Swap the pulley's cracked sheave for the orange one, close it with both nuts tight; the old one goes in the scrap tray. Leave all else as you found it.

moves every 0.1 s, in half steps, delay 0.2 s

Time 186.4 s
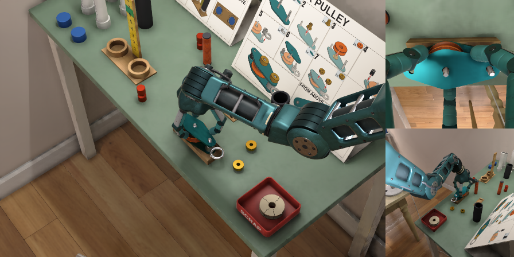C553 R494817489500600500514500401061t500461653i533519652m466519653e552755437

hold
Rt500498500i503501500m498501500
R500502500t500498500m498501500
Rt500498500
hold
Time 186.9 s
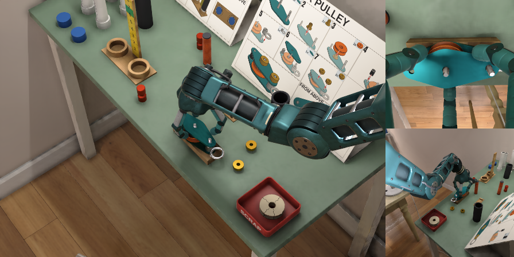C553 R494817489500600500514500401065t500460653i535520652m465520653e552755437

Rt500498500i502501500m498501500
R500500500
Rt500498500i502501500m498501500
R500502500t500498500i502501500m498501500
Rt500498500
hold
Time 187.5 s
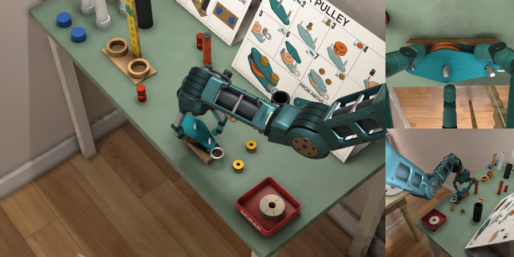C553 R494817489500600500514500401070t500457653i537522652m462522653e552755437

R500500500
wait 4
R500494500
R500486500
R500474500
R502464497
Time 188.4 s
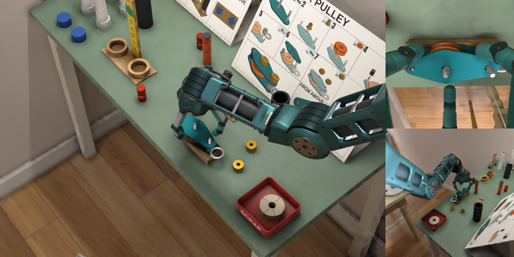C553 R494817489500600500514500401073t500455652i538522652m461522653e552755437

R510464490502498501500
R523472480500496500500t500503500i498499500m503498500
R542488462500492500500t500508500i493496500m508496500
R556500447500490500500t500512500i490494500m511494500
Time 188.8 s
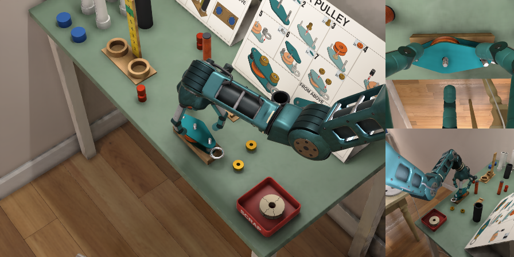C553 R495811488499600500514500401073t500455652i538522652m461522653e554756436

R569512437498488499500t500512500i490494500m510494500
R571518434498488499500t500503500i497498500m504498499
R566522437498490499500t500506498i493496498m508495497
R556524447500492500500t500502500i497499500m502499500
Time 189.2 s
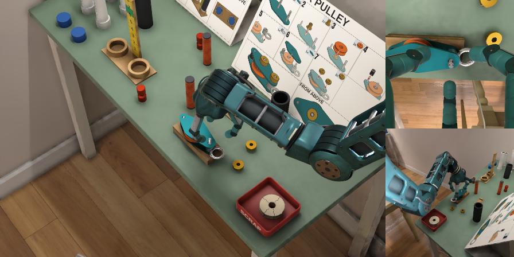C553 R505810479499600500520500402051t500466653i530517652m471517653e565764428

R537522465500494500500t500504499i497498499m504498499
R520518480498496499500t500500501i501500501m498501501
R508510493498498499500t500501500i498499500m502499500
Rt500499501i500500501m498501501
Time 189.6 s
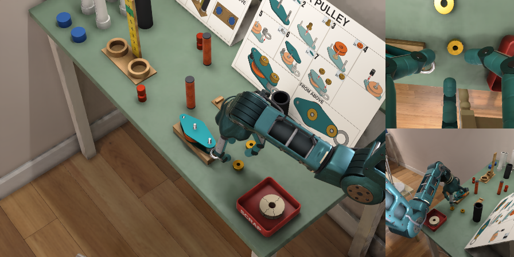C553 R517814468499600500526501404042t500471652i526515652m475514652e579770419

hold
hold
R502508501
R500518503
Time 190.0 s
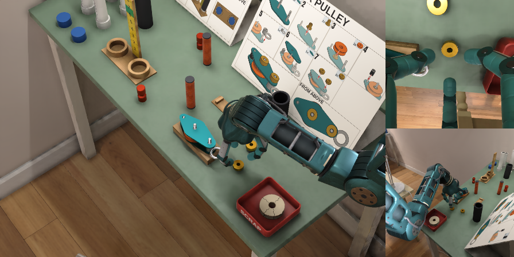C553 R518816467500600500527500404043t500470653i525515652m475515652e580770419

R500532503
R500540503
R502542501
R502538501
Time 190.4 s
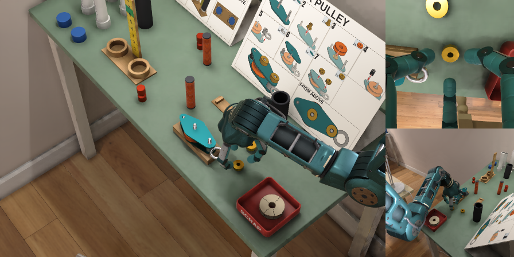C553 R518820467500600500527500404043t500470653i525515652m474515652e580770419

R500528500
R500518500
hold
R500504500
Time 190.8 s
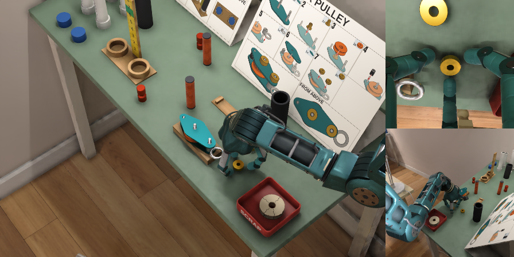C553 R518827468500600500527500404043t500470653i525515652m474515652e581771419

hold
R500500500t500506500i495497500m505497500
Rt500511500i491495500m509495500
Rt500505498i495497498m505497498
Rt500509497i489494496m511494496
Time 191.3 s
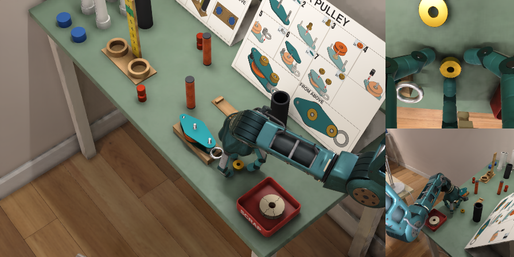C553 R518828468500600500527500404041t500471653i525514652m475515652e581771418

Rt500511495i486492493m514492493
hold
hold
Ri489494495m511494495
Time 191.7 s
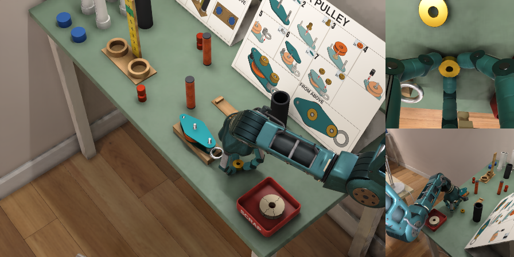C553 R518828468500600500527500404022t500481651i516509651m483510651e581771418

hold
hold
R500492500
R500484500
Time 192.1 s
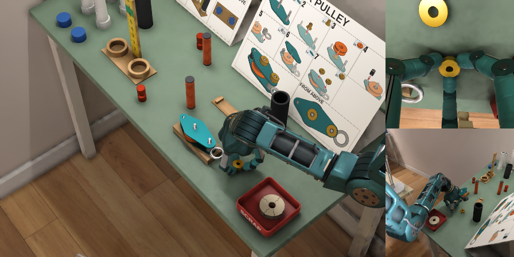C553 R518828468500600500527500404021t500481651i516509651m483510651e581771418

R497470500500498500500
R495458504501496498500
R485450509501490498500
R472448516500484500500
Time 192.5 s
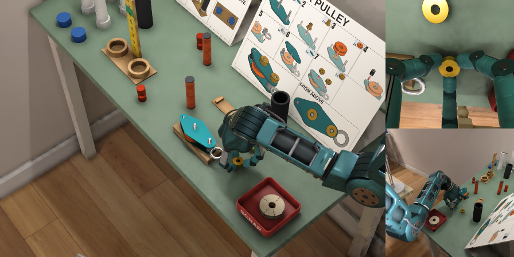C553 R518824468500600500528500404021t500481651i516509651m483510651e581771419

R458446525500474500500
R446444534500468500500
R445448536500466500500
R447452533500468500500
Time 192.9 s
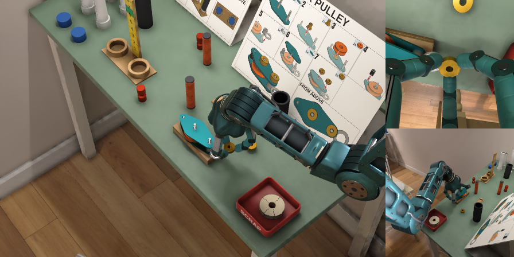C553 R511813472500600500541500409021t500481651i516509651m483510651e576769422

R462464524500476500500
R475474516499484502500
R490488507
hold
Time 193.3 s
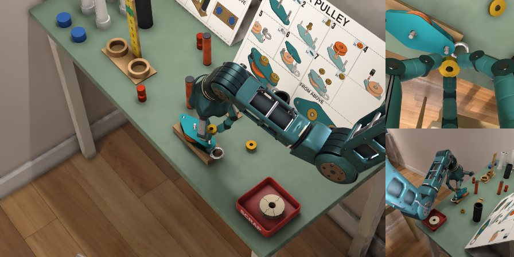C553 R502804477501600500559500419021t500481651i516509651m483510651e566765429

R500500500
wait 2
R500504500
R501510498
R501512498
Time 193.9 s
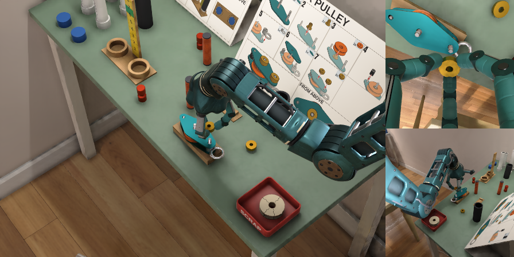C553 R501803478500600500560500420021t500481651i516509651m483510651e565764430

R501512498501500498500
R501510498
R501512498
R501512498
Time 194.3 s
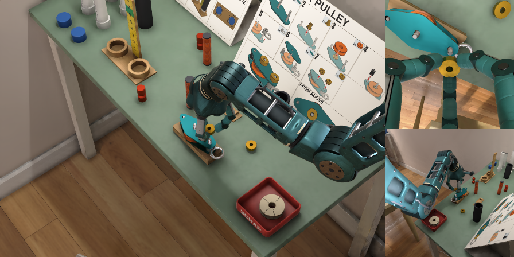C553 R501806478500600500560500420021t500481651i516509651m483510651e566764429

R500512500
R500510500
R500510500
R500510500
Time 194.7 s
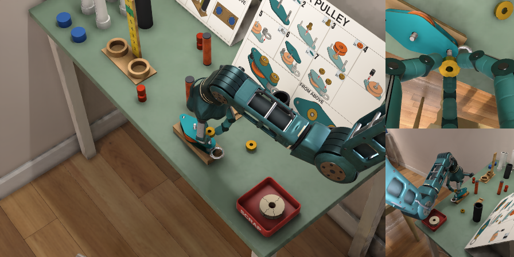C553 R501808478501600500560500420021t500481651i516509651m483510651e566764429

R500512500
R500512500
R500512500
R500510500
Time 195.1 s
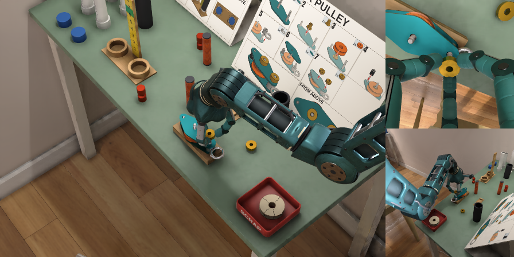C553 R501811478501600500560500420021t500481651i516509651m483510651e566765429

R500510500
R500510500
R500512500
R500512500
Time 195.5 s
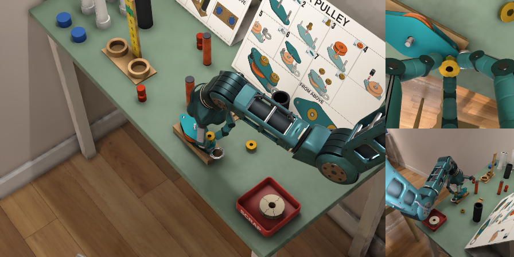C553 R501813478500600500560500420021t500481651i516509651m483510651e567765429

R500510500
R500506500
hold
hold
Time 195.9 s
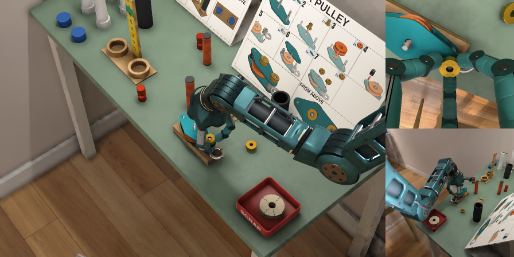C553 R501815478500600500560500420021t500481651i516509651m483510651e567765428

R500502500500520500500
R500502500500542500500
R500502500500568500500
R500502500500586500500
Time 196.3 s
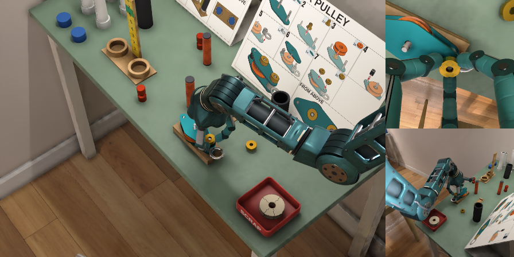C553 R501815478500600500553500415021t500481651i516509651m483510651e567765428

R500502500500598500500
R500502500500600500500
R499502502498600499500
R499502502500600497500
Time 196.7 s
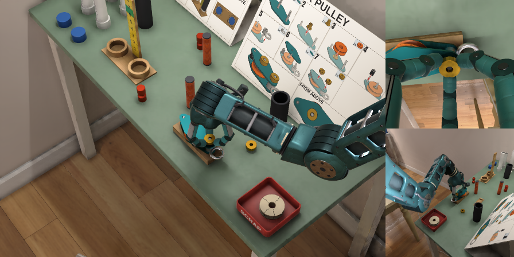C553 R501815478499600500495500400021t500481651i516509651m483510651e560762429

R499502502500600497500
R499502502500598500500
R500502503500598500500
R500502503498596499500
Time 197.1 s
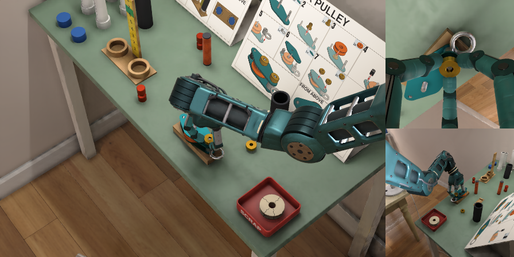C553 R501815478500600500431500428021t500481651i516509651m483510651e549753434

R500502503498580499500
R500502503497558500500t500506498i491495496m508496497
R500502503499530502500t500502499i497498499m503499499
R500502503499506502500t500499500i501500500m499500500
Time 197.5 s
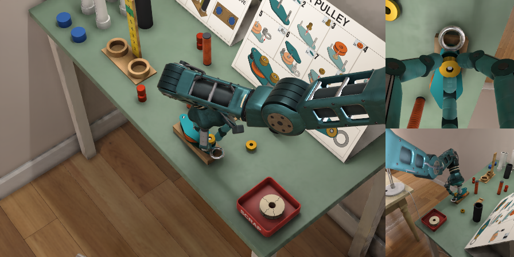C553 R501815478501600500402501480021t500481651i516509651m483510651e539742442

R500504503499480502500t500499500m499501500
R499504502499458502500t500498500i501501500m498501500
R500502500500432500500
R498500499500412500500i500500499m499500500
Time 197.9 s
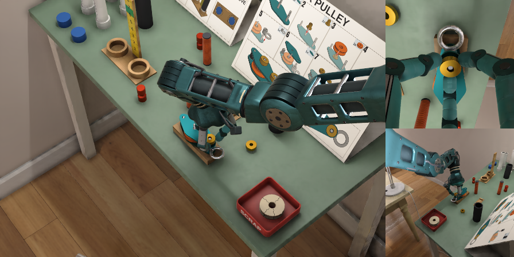C553 R501816478500600500402500479025t500480651i518511652m482510651e539740443

R501500498500402500500
R500498500502402501500
R500500500502402501500
R500500500500402500500
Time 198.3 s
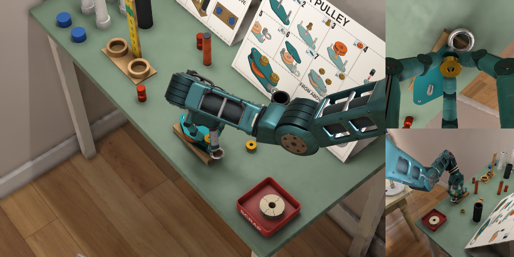C553 R501815478500600499432500427027t500479651i519511651m481511651e546751436

R502500501500400500500i499499500
R503500500500400500500t500500501i501500501m500500501
R501500498502402501500t500502501i503502501m502499501
R500500500502406501500t500502501i503502501m502499501
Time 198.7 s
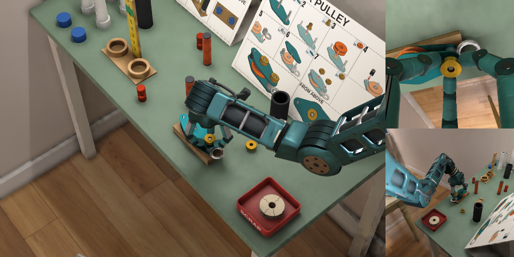C553 R501815478501600500496500400027t500479651i519511651m481511651e557760430

R502498501500422500500t500499500i500500501m500500501
R502498501500442500500t500503499i494496499m504497498
R502500501500470500500t500507497i488493496m510494495
R502502501499494502500t500510496i486492494m513492493
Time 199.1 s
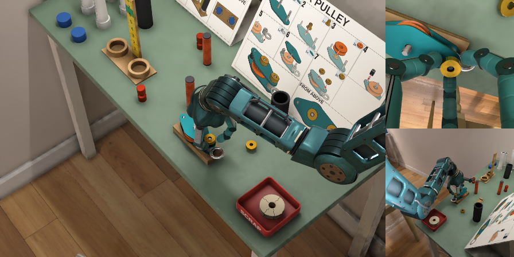C553 R501815478501600500554500416028t500479652i521512652m481511653e566764428

R502500501499520502500t500505498i493496497m508495496
R500500500500542500500t500504498i494497497
R500500500500568500500
R500500500500588500500
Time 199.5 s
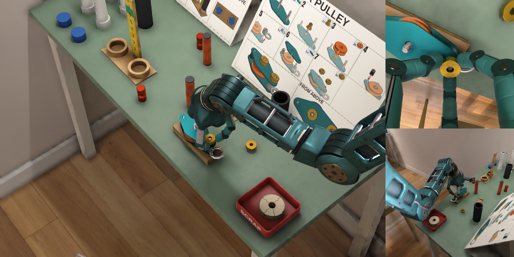C553 R501815478500600500553500415022t500482651i517510651m483510652e567765428

R500500500500598500500t500505498i493496497
R500500500501600498500t500506497i492496496m510494495
R500500500501600498500t500507497i491495495m511493494
R500500500498600499500i490495495m512493494
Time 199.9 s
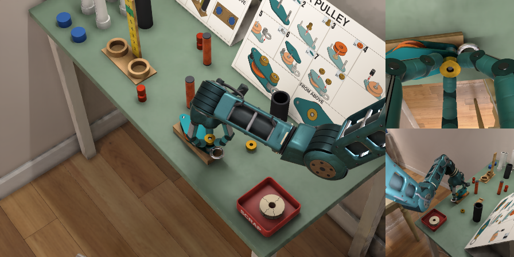C553 R501815478500600500495500400022t500481651i517510651m483510652e560762429

R499500502498598499500t500507497
R499500502500598500500
R499500502500598500500m511493494
R499500502500596500500
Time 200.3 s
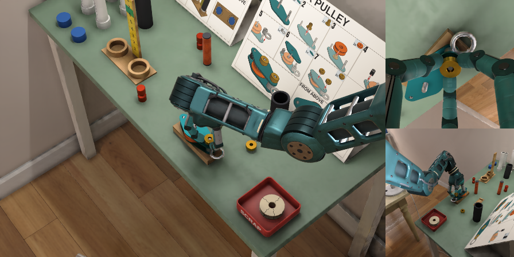C553 R501815478500600500431500427022t500482651i517510651m483510651e549753434

R499500502500580500500
R499500502500560500500
R499500502499532502500
R499500502499512502500
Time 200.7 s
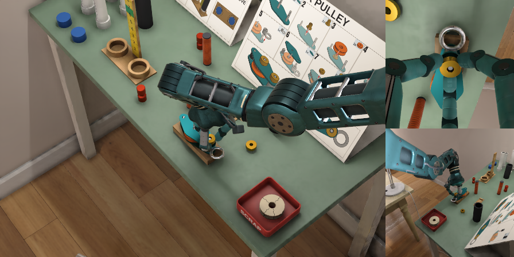C553 R501815478501600501402501480022t500482651i517510651m483510651e540742442

hold
Rt500506498i492496497m509494496
Rt500503499i495498498m505497498
R499500502500498500500t500501499i498499499m502499499
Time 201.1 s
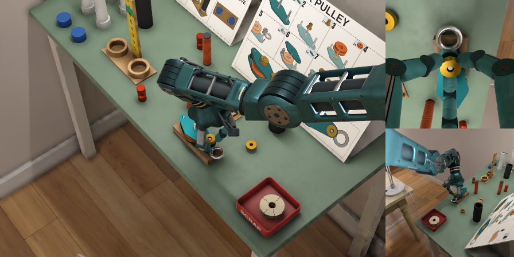C553 R501815478500600500401500490022t500482651i517510651m483510651e538739444

R499500502500492500500t500500499i500500499m499500500
R499500502500476500500t500499500i501500500
R500500500500458500500t500498500i501501500m498501500
R500500500500434500500
R501502498500414500500
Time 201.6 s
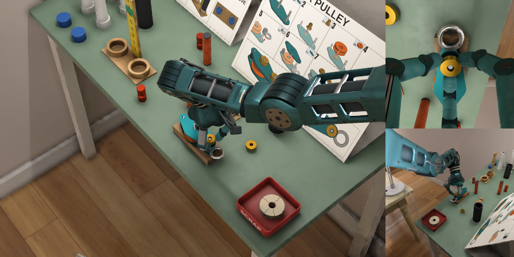C553 R501815478500600500402500479025t500480651i519511651m483510652e539740443

R501500498500402500500
R501500498500400500500
R501500498500400500500t500499500m499501500
R501502498500402500500
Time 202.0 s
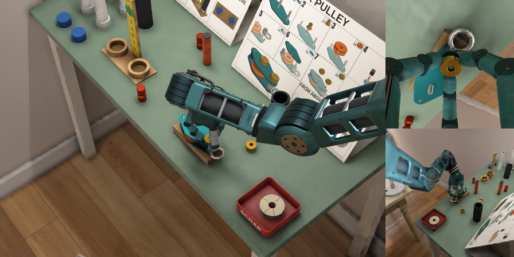C553 R501815478500600500432500427028t500479651i520511651m481511652e546751436

R500500500500402500500t500499500i501500500
R502500501502402501500t500500501i500500501m501499501
R503500500502400501500t500502501i498499501m503498501
R503500500500404500500
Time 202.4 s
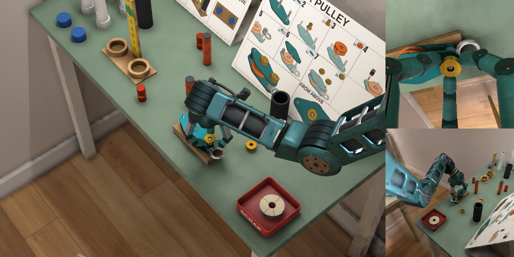C553 R501815478501600500496500400029t500478651i520511651m480512652e557760430

R500500500500422500500t500499501i499500500m501500500
R500500503500442503500t500502499i496498498m505497498
R502500501499470502500t500507497i491495495m510494495
R502500501500494500500t500510495i487492493m514492492
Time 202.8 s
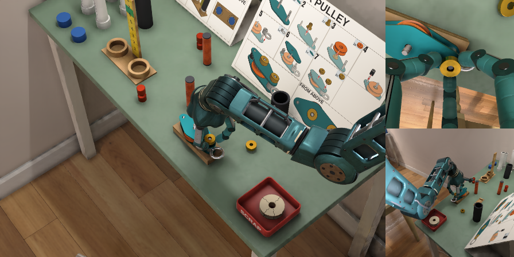C553 R501815478501600501554500416026t500479652i519511652m482511653e566764428

R500500500500522500500m513492493
R500500500500542500500t500504499i493496497m509495496
R500500500500568500500
R500500500500588500500
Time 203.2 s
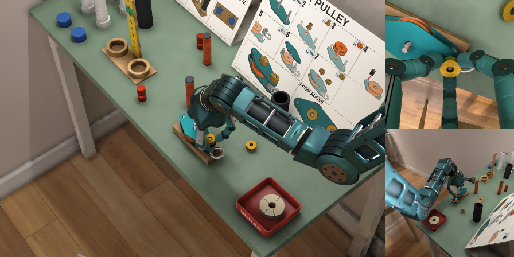C553 R501815478500600500553500415022t500482651i517510651m483510652e567765428

R500500500500598500500t500505498i492495497
R500500500498600499500t500506497i491495496m511494495
R500500500500600497500t500507497i489494495m512493494
R500500500501598498500i489494494m513493493
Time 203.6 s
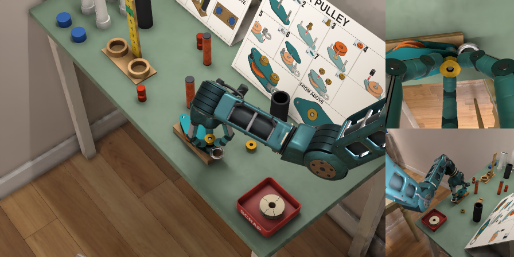C553 R501815478500600500495500400022t500481651i517510651m483510652e560762429

R500500500500598500500t500507497
R499500502500598500500
R499500502500600500500m512493494
R499500502500596500500
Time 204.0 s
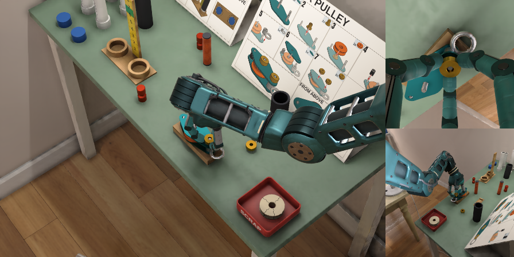C553 R501815478500600500431500427021t500482651i517510651m483510652e549754434

R499500502498580499500
R499498502498558499500t500505498i491495496m509495496
R499498502500530500500t500502499i497498499m503498499
R499500502499504502500t500499500i501500500m499500500
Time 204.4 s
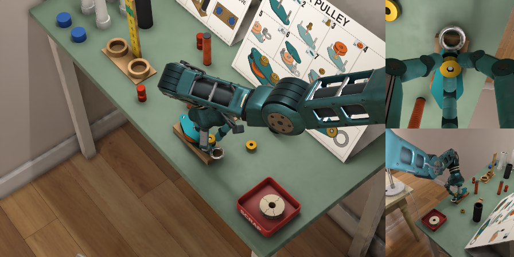C553 R501815478501600500402501481021t500482651i517510651m484510652e540742442

R499500502499480502500t500499500m499501500
R499500502499458502500t500498500i501501500m498501500
R500500500500432500500t500498500i502501500m498501500
R500502500502412501500t500498500
